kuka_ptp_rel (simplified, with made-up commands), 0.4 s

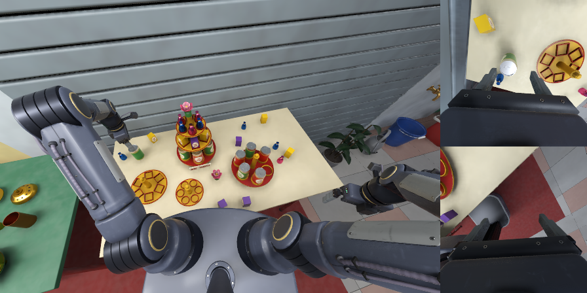R joints 32 -9 -24 129 -21 44 -24, 177 -439 220, 0 0 -100, -32 -95 0, 110. L joints 14 41 -23 78 -3 53 -89, 496 454 151, 0 -1 -100, -87 -50 0, 74. Torso joints 573. Base. Head 0 56. Camera 43 0 795, 56 0 -83, 0 -100 0

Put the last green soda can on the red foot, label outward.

L: PTP_REL {A1 2.65, A2 3.83, A3 -0.03, A4 -3.37, A5 1.80, A6 -0.94, A7 -2.43}
